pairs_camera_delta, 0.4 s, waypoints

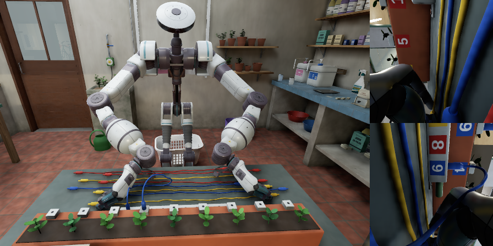R -337 318 757, -84 54 7, 8 25 -96, 2, tips 19 42 153, 24 75 154, 8 54 93. L 352 302 804, 85 50 17, -5 -25 97, 2, tips 18 -43 153, 24 -75 155, 9 -54 93. Base. Camera 602, 0 -92 -39

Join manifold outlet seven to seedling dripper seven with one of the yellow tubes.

R: position x=-1 y=+5 z=+1 rotation rx=+0.1 ry=+0.0 rz=-0.1 grip=-2 thumb thumb_x=+3 thumb_y=+5 thumb_z=+1 index index_x=+0 index_y=-3 index_z=+0 middle middle_x=+0 middle_y=+0 middle_z=+0 | L: position x=+0 y=+4 z=+2 rotation rx=+0.0 ry=+0.0 rz=+0.1 grip=-2 thumb thumb_x=+3 thumb_y=-4 thumb_z=+1 index index_x=+0 index_y=+4 index_z=+1 middle middle_x=+0 middle_y=+0 middle_z=+0 | base forward=+0 left=+0 turn_left=+0.0
